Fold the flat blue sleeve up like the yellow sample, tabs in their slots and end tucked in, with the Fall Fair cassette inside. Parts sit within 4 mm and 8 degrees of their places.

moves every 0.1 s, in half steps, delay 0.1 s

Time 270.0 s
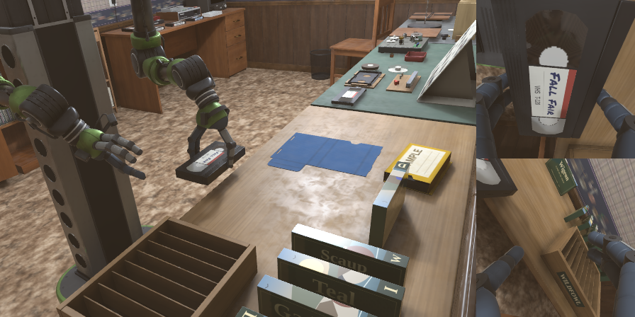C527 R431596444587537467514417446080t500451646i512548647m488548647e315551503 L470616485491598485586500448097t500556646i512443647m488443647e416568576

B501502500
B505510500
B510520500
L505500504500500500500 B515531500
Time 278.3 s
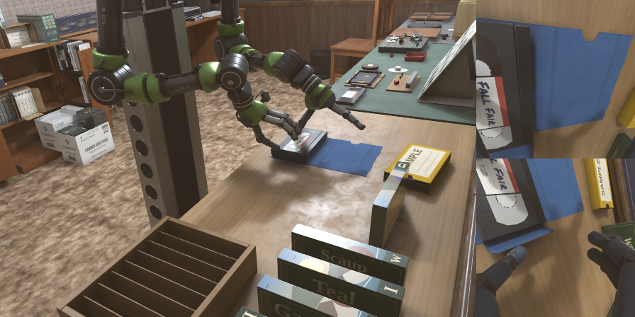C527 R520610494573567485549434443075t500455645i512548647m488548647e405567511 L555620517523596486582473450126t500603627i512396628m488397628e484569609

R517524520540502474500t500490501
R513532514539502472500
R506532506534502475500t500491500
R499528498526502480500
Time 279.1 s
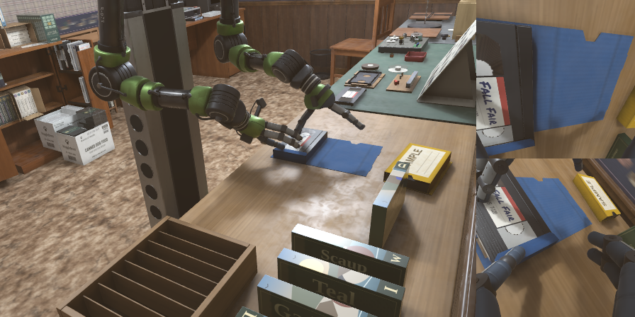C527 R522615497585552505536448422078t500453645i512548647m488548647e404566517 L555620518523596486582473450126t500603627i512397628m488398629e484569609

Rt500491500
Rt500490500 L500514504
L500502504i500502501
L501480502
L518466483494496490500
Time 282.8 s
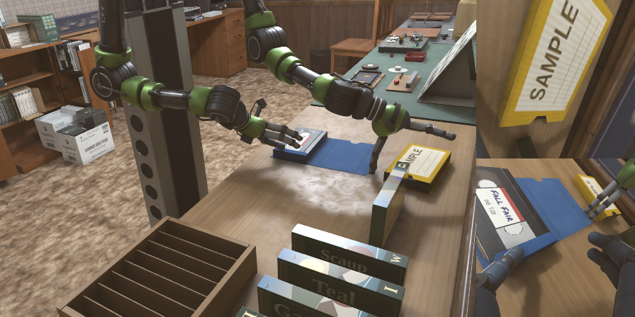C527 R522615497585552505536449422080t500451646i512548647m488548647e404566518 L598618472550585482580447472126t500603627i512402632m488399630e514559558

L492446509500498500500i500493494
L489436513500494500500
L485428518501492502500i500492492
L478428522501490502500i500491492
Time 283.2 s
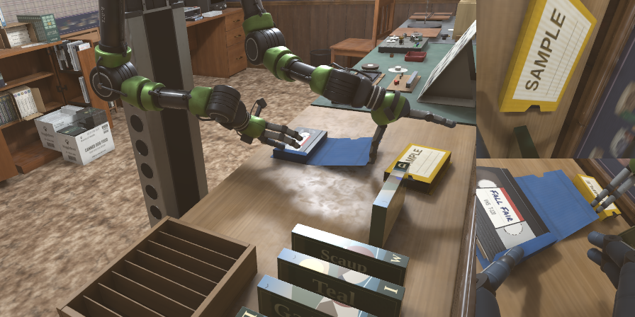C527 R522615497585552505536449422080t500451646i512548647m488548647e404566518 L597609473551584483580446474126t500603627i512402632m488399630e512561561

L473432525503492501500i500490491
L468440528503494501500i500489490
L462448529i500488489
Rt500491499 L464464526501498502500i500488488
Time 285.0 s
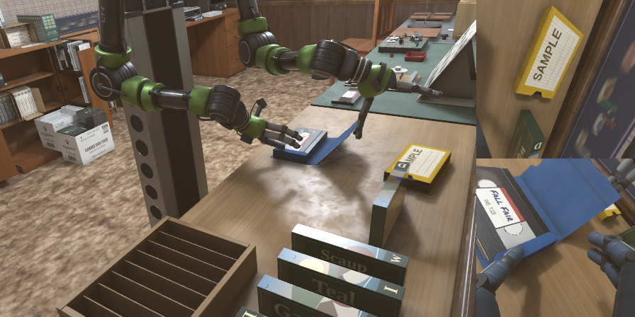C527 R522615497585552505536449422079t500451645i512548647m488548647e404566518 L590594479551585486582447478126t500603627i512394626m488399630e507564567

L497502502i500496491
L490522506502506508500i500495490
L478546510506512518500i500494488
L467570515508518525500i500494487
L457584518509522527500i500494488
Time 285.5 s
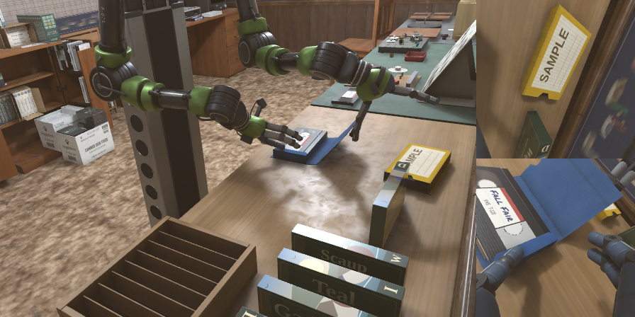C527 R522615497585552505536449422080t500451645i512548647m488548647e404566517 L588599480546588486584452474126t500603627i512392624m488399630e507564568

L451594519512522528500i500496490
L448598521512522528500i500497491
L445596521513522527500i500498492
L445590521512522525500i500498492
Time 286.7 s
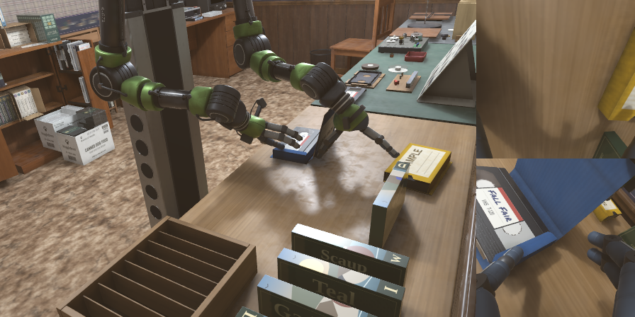C527 R522615497585553505536449422080t500450645i512548647m488548647e404566518 L567624488516598491584482449126t500603627i512397629m488399630e502567577

L480492514i500492487
Li500492487
Li500492487
L497498502i500492487
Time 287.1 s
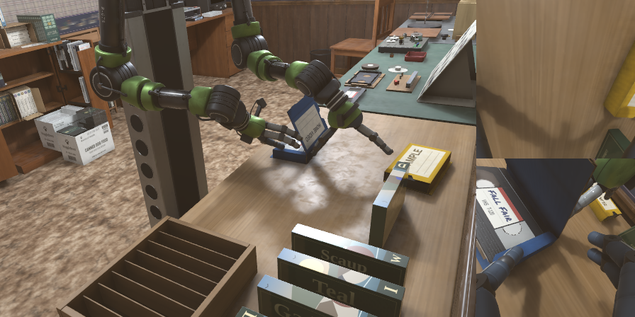C527 R522615497585553505536449422080t500450645i512548647m488548647e404566518 L564623489516598491584481449126t500603627i512397629m488399630e500568580

Li500492487
Rt500493500 Li500492487
Li500492487
L498496504502498503500t500493505i500503498m500507504
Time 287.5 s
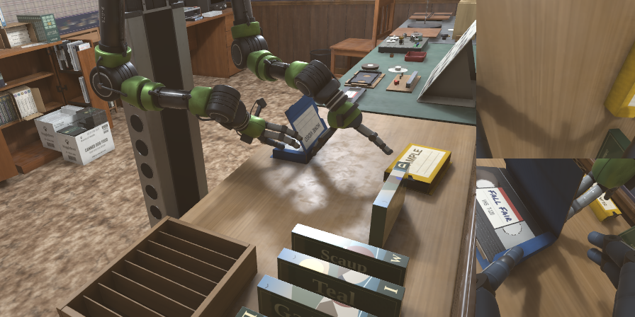C527 R522615497585553505536449422080t500450646i512548647m488548647e404566518 L564623489516598491584481449126t500603627i512397629m488399630e500568580

L499490510508496514500t500487510i500513507m500513509
L496482516514494524500t500487509i500513507m500513508
L482474524518496531500t500489508i500509504m500512508
L465468532520498535500t500491506i500505502m500510507
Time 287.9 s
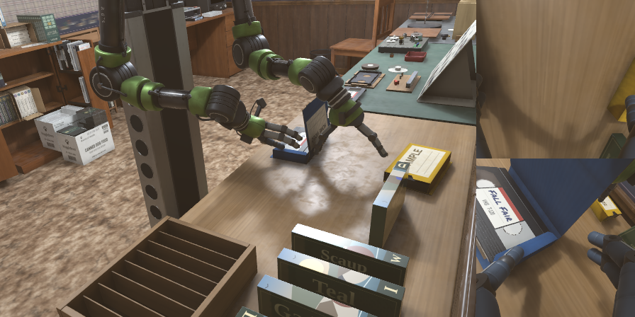C527 R522615497585552505536449422080t500451646i512548647m488548647e404566518 L563622491508600496586491450126t500591636i512411638m488412638e501568578

L451466543520500535500t500487508i500509506m500512507
L442466552520500535500t500486507i500510506m500512506
L433470560520500535500t500487505i500509506m500513504
L435478559519500533500t500490503i500509503
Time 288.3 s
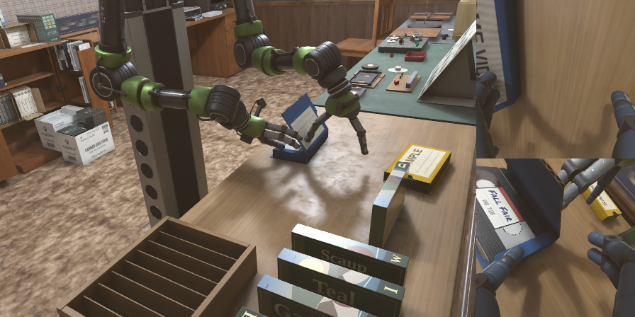C527 R522615497585553505536449422080t500451646i512548647m488548647e404566518 L555617498489599506586513451126t500577644i512424645m488424645e503567577

L452486542513500522500t500496502i500505502m500504502
L476494523t500489504i500511503m500508503
Lt500479504i500516503m500515504
Lt500473503i500520503m500521503
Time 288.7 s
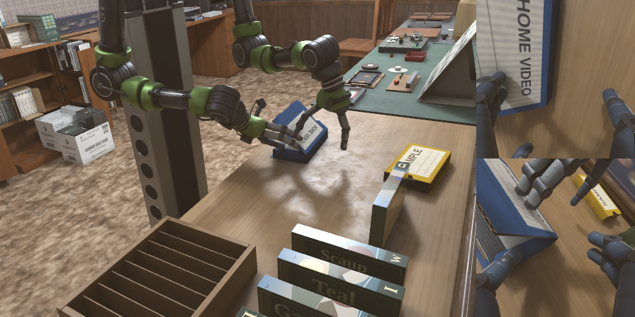C527 R522615497585552505536449422080t500451646i512548647m488548647e404566518 L547614505477596513584527452117t500567648i512434648m488433648e502568579

Lt500478502i500517502m500517502
Rt500493500 Lt500516496i500488497m500488496
Li500483496m500480495
Li500481496m500476494
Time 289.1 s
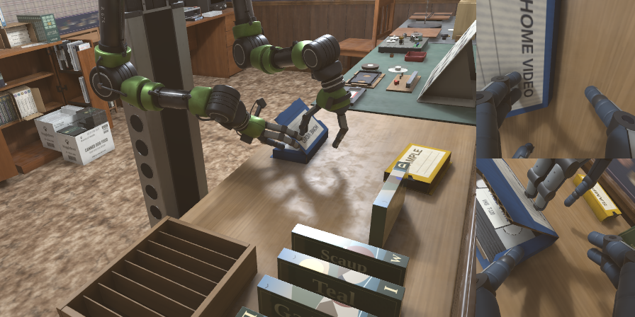C527 R522615497585553505536449422080t500451646i512548647m488548647e404566518 L547614505476596513584527452093t500554649i512444650m488443649e502568579

L502502499i500488496m500484494
Li500496499m500490496
Li500500499
Li500502501m500503502
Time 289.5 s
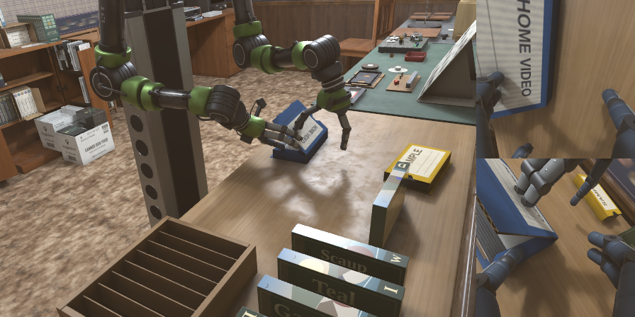C527 R522615497585553505536449422080t500451646i512548647m488548647e404566518 L547614505476596513584527452125t500569646i512430646m488424643e502568579

Rt500493499 Lm500508503
Lm500509504
Lm500509503
hold
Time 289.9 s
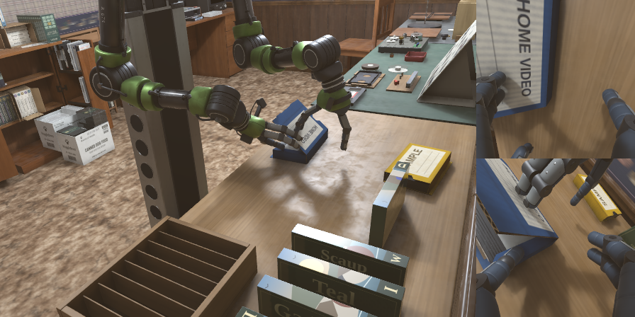C527 R522615497585552505536449422080t500451645i512548647m488548647e404566518 L547614505476596513584527452121t500569646i512432647m488430646e502568579

R500512500 Lm500501501
Li500500499m500499500
hold
Rt500493500
L488500512503500505500m500499499
L471500531506500510500
L457500546509500516500i500500501
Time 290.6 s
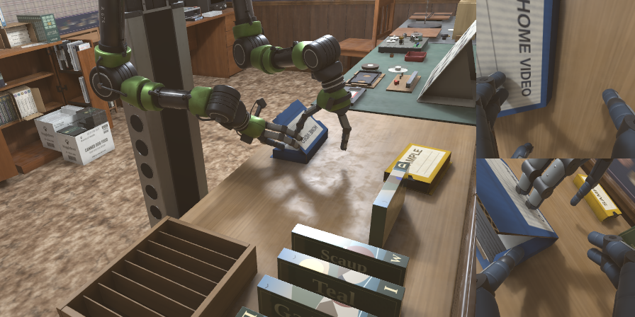C527 R522615497585553505536449422079t500451645i512548647m488548647e404566517 L547614505476596514583528452120t500569646i512432646m488433647e502568579

L452504556511500519500
L455508554510500517500
L462510545508500514500
Rt500493501 L473510534505500509500
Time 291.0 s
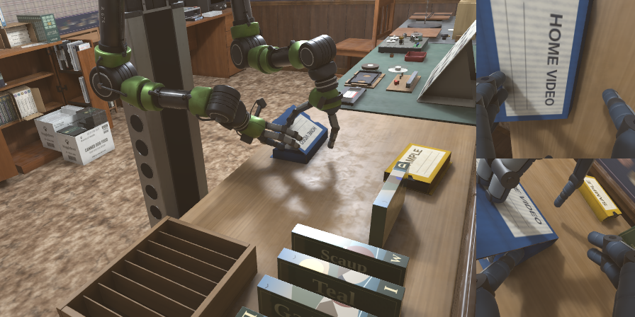C527 R522615497585553505536449422079t500451645i512548647m488548647e404566517 L540615513467593518580538454120t500569646i512432647m488432646e500569583

L483510522505500504500
R500506500497498499500 L490508515504500502500i500500499
R500496500500496496500
R499490498505496493500
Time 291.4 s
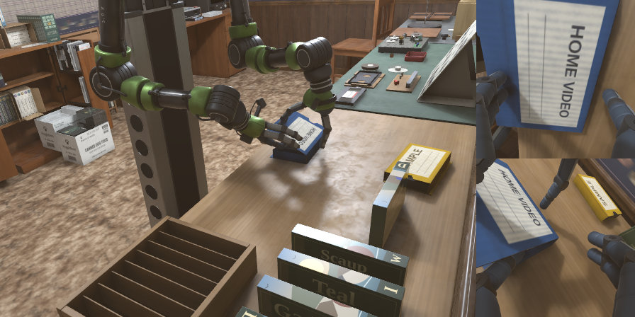C527 R522615497585553506537449422079t500451646i512548647m488548647e404566518 L536616517463591521579542455120t500569646i512432647m488432646e498569586

R497486495511496491500
R490482487511498491500t500496499 L498500501
R485480479508500493500t500501499 L497502502496500498500
R482484469499500498500t500505500 L495504503493500492500m500501501
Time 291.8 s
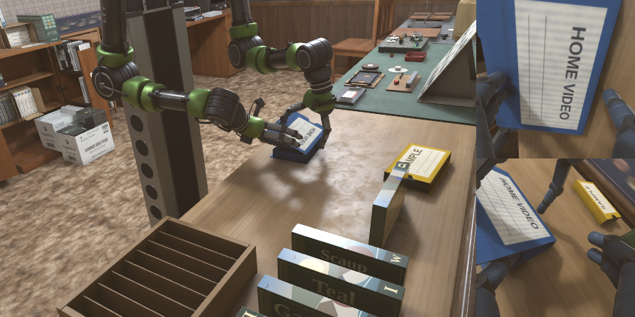C527 R522613496587549510537452420086t500445646i512548647m488548647e406567519 L536617518463590522579543456121t500569646i512432646m488431646e498569586

R480488458488500507500t500506500 L495508503491500484500i500500501
R486500452479500512500 L494514506485500474500
R492514454472500516500 L491520508480500465500
R503530466471500517500 L489524509477500460500
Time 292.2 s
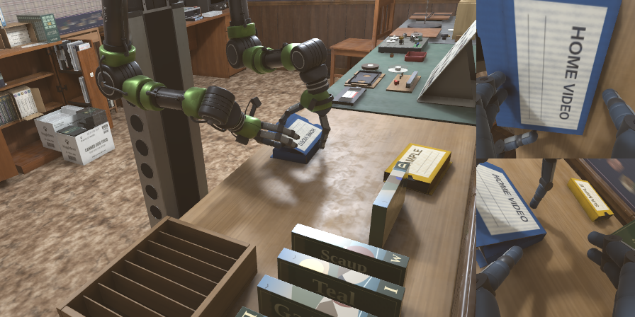C527 R519611490586551508537449422081t500450646i512548647m488548647e407567520 L535618518469594517582535454121t500569646i512431646m488431647e495570590

R514538480471500517500 L487526510476500459500i500501500
R522536499476502514500 L487526510477502460500
R526528513481502511500 L487524510479502464500i500501500
R525516520488500507500 L488522507481502472500m500501500
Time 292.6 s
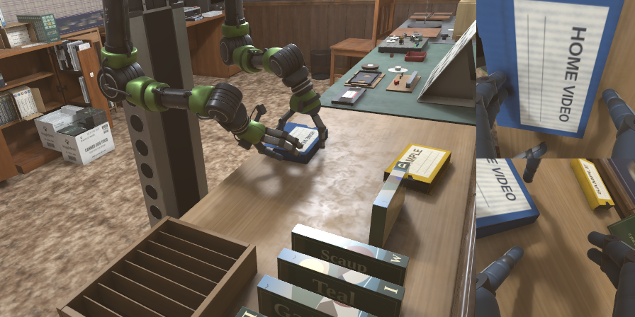C527 R521617485581559500543441431080t500451646i512548647m488548647e409567517 L534622519492600505587510451121t500569646i512432647m488432647e489570603

R521506520493500504500 L489526509487500478500
R514502515 L491530508489500481500m500503501
R509498511 L496524505491500484500i500504502m500505502
L499516503493500488500i500505502m500506502
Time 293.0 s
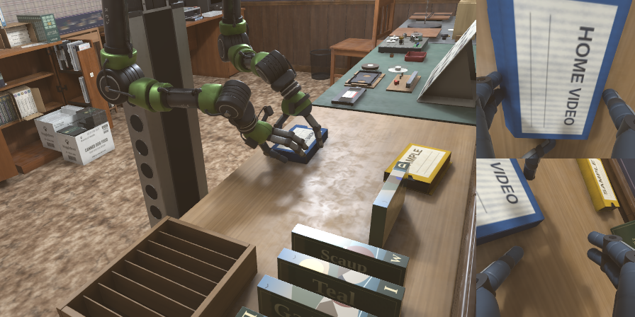C527 R524619488579561496544439434080t500451646i512548647m488548647e410568514 L533625520505600498587495450124t500569646i512429645m488429645e486569611

Li500506502
R499498503 Li500506502m500506502
L500504500i500506502m500506502
Lm500506502
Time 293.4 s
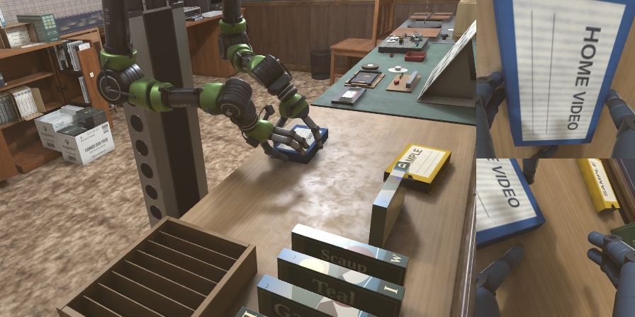C527 R525619489579561496544439434080t500451646i512548647m488548647e410568514 L532626520509599495586489451122t500570646i512430646m488431646e486568614

Lt500499500i500506501
R501500502 Lt500496501
R502500503 L502500499501500502500t500493502i500505502
R504498507 L503496498503500505500
R506496510 L505496497504500507500
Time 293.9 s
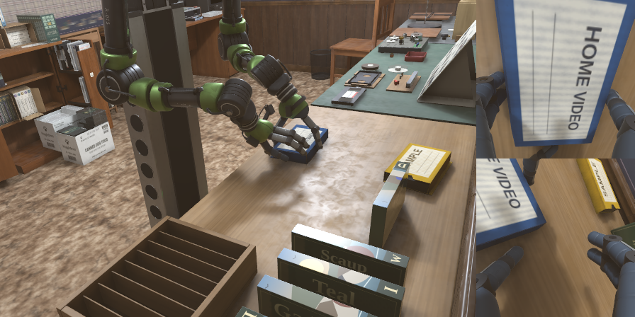C527 R525619489579561496544439434080t500451646i512548647m488548647e410568514 L532626520509600495586490450121t500569646i512431646m488431647e486568613

R505494513 L503496498t500493502i500507502m500507502
R505494513 Li500508502m500508502
R503496510 Lt500492502i500509502m500509502
R502496508
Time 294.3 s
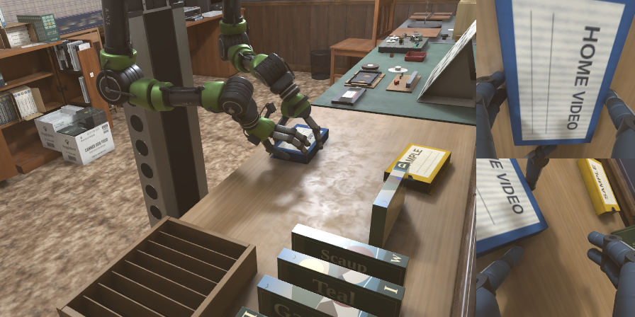C527 R526618491579561496544439434080t500451646i512548647m488548647e410568513 L533626520506600497586493450119t500568646i512432647m488432647e486569612

R503496505 Lt500490502i500509502m500508502
L499502503499498498500t500489502i500509502m500508502
R502498503 L499504503498500497500t500488502m500509501
L497506502497500495500t500488502i500509501m500509501
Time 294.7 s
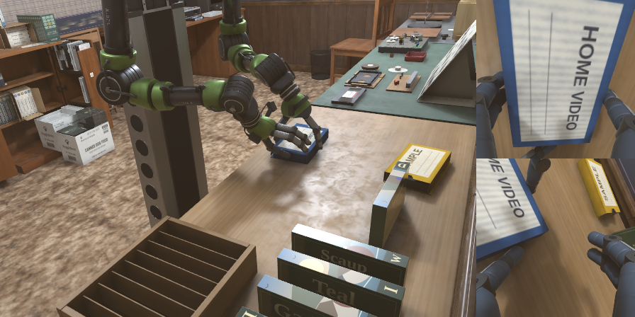C527 R527617492579562496544439434080t500451646i512548647m488548647e410568513 L533626520506600497587493451113t500565646i512435648m488435648e486569612

R500498504 L497508502496500493500t500488502i500510501m500510501
Rt500501500 Lt500486502i500510501m500509501
R500498500 Lt500485501i500510501m500510501
R499496491504500500500 Lt500483501i500511501m500511501
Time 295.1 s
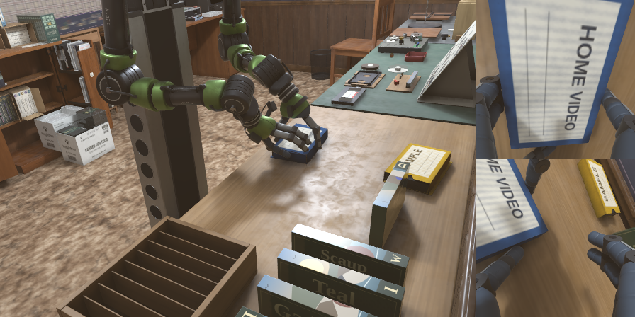C527 R527617492579562496545439435080t500451646i512548647m488548647e410568513 L533626520509599495586490451107t500563647i512439648m488439648e486568613

R500490479507498500500 Lt500483501i500513501m500513501
R506478475514496501500 L498506501t500483501i500514501m500514501
R520468479519492501500
R538470494522490501500
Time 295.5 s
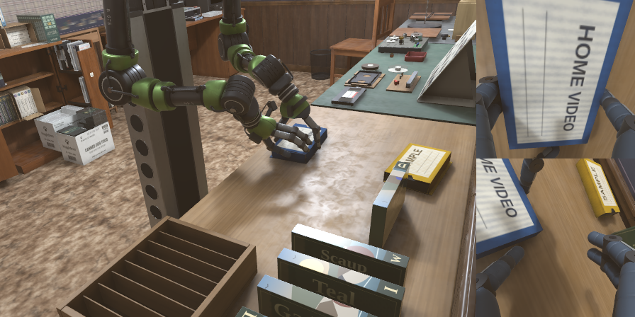C527 R527616490578562499545441433079t500451646i512548647m488548647e412568513 L533626520509599495586490451104t500560646i512439647m488439647e486568613

R550482510521490504500
R549498520516492504500
R539512523511494503500
R524524518 L497504502498500497500
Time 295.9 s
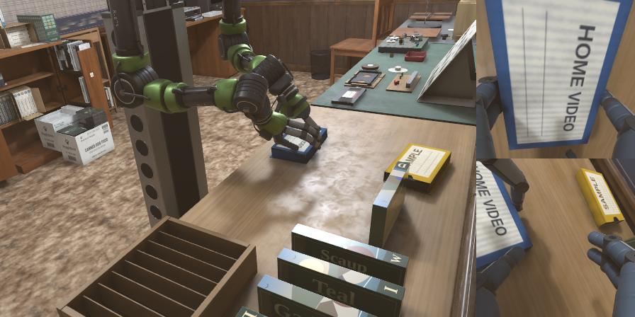C527 R534613491577563510550450429079t500451646i512548647m488548647e422570509 L533626520509600495586490451104t500560646i512439647m488439647e486568613

R512528512
R503522505t500499500
Rt500496500 L498504501
Rt500493501
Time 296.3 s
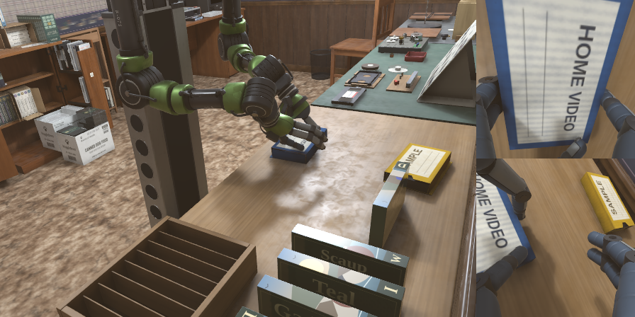C527 R537615493577563514552453428074t500457645i512548647m488548647e425570508 L533626520509600495587490451104t500561646i512439647m488440647e486568613

Rt500491501
Rt500489501
Rt500488501
Rt500487500 Lt500499500i500497501m500497501
Rt500486500 Lt500499500i500498501m500498501
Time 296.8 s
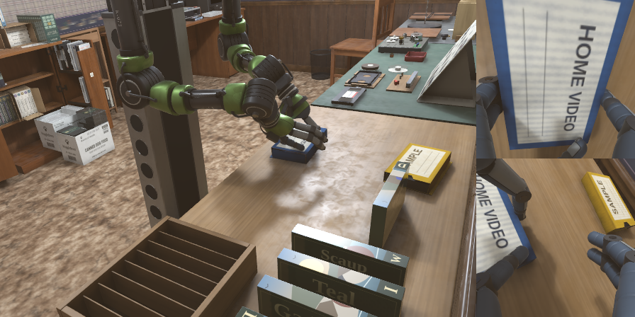C527 R537615493576563515552454428074t500457645i512548647m488548647e425570507 L533626520509600495587490451104t500561646i512439647m488440647e486568613

Rt500486500 Lt500499500i500499501m500499501
Rt500485500 Li500498501m500498501
Rt500484499 Lt500499500i500497500m500497500
Rt500484499 Li500495500m500495500
Rt500483499
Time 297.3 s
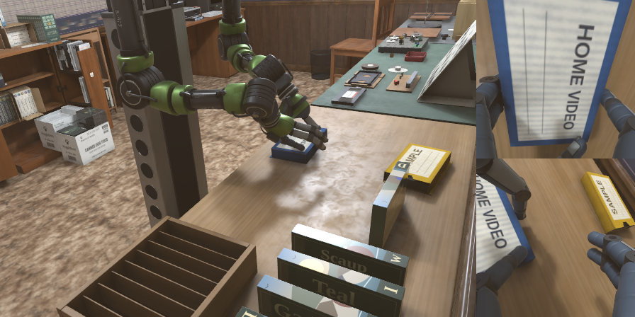C527 R537615493576563515552454428076t500455646i512548647m488548647e425570507 L533626519509599495586490451108t500562645i512437648m488437648e486568613

Rt500483499
Rt500482499 Li500493498m500493498
Rt500481498 Li500489497m500489497
Li500487496m500488496
Rt500481498 Li500488495m500495498
Rt500481498 Li500493497m500503500
